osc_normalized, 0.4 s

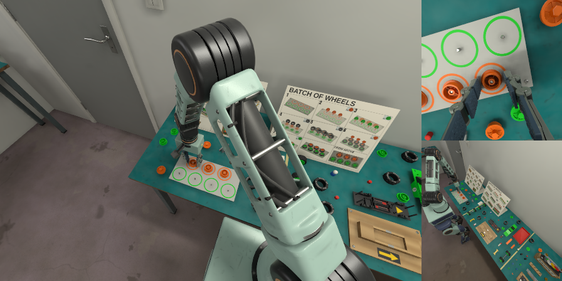R 328 375 37, -1 1 -100, -1 100 1, 46. Base. Camera -13 160 767, 53 20 -82, 35 -94 0

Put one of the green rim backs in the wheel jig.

[0.118, 0.140, 0.183, 0.002, -0.043, 0.032, 0.34, 0.000, 0.000, 0.000]
